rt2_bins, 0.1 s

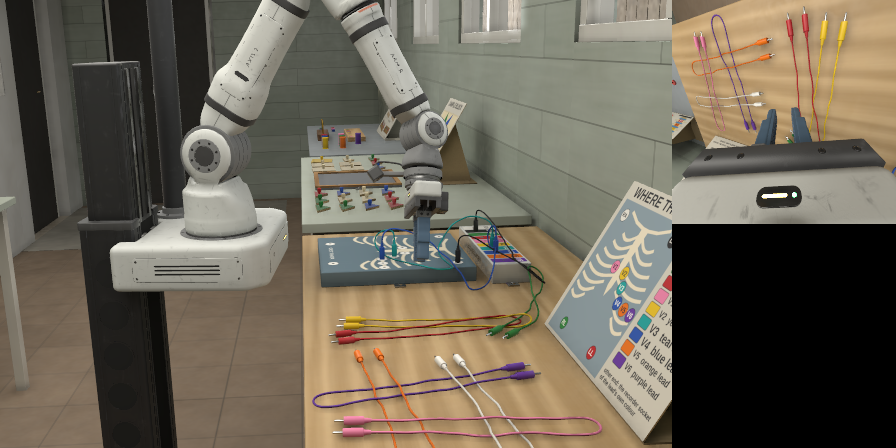R 457 -168 946, -4 -42 -91, -16 90 -41, 21. Base. Camera 410 -1461 1312, -8 97 -23, 100 7 -3

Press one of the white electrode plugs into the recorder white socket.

0 129 116 127 128 133 103 207 128 128 128
